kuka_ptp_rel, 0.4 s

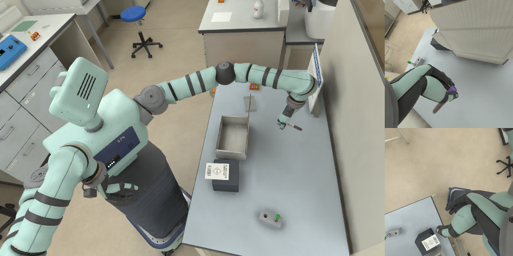R joints 104 54 -40 130 -112 129 7, 335 -62 1170, 51 59 -63, -36 -51 -78, 39, tips 12 13 104, 18 65 105, 3 65 105. L joints 77 81 -67 51 151 -119 -59, 486 563 981, -8 39 -92, -2 92 39, 11, tips 13 -28 105, 17 -51 105, 3 -52 105. Torso joints 224. Base. Camera 702 -62 1762, -51 36 -78, 72 67 -16

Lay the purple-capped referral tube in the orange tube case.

R: PTP_REL {A1 -0.07, A2 0.08, A3 0.01, A4 -0.01, A5 0.00, A6 -0.03, A7 -0.09}
R: GRIP(39.6)
L: PTP_REL {A1 -6.56, A2 4.11, A3 1.03, A4 -6.71, A5 6.75, A6 2.35, A7 2.06}
L: GRIP(0.0)
